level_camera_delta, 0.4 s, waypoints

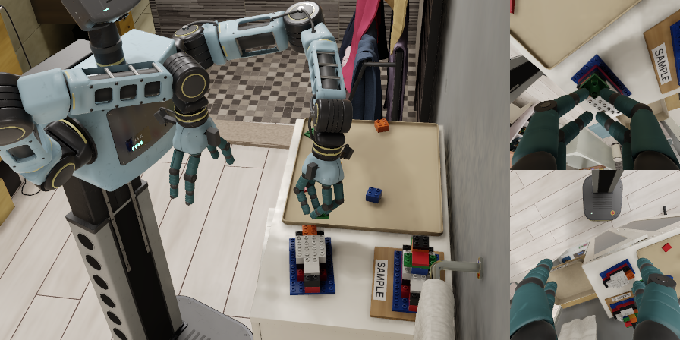R -166 777 918, 0 100 0, 55 0 83, 112, tips 19 -66 131, 19 66 131, -19 66 131, -19 -66 131. L 54 937 970, -18 97 -18, 71 0 -71, 14, tips 19 14 131, 19 -16 131, -19 -10 129, -19 9 129. Base. Camera 1062, -5 64 76, 100 8 0

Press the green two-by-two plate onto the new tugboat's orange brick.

R500500500500500500500 L471517485499505500486t500496499i500505498m500499500r500501500 B500500500
